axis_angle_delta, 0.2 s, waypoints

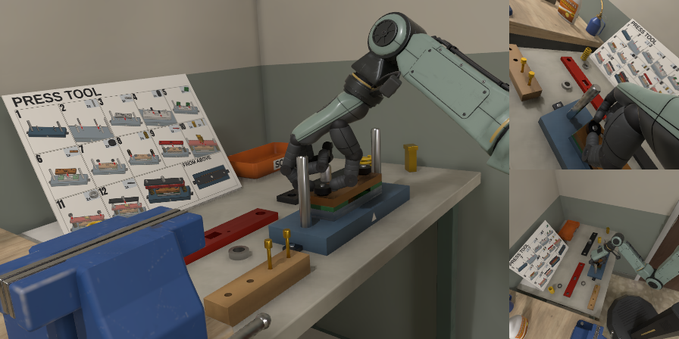R 396 275 71, 0 0 -100, 28 96 0, 11, tips 21 34 129, 23 76 131, 8 52 82, -13 49 73. Base. Camera -358 383 306, 97 0 -24, -2 -100 -8

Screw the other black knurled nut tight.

position: 0.0 0.0 0.0; rotation: 0.00 0.00 -1.00 7.5; gripper: 0.0; thumb: 0.2 1.7 -0.8; index: 0.3 -1.7 -0.9; middle: 0.0 0.0 -0.4; ring: 0.0 0.1 -0.3
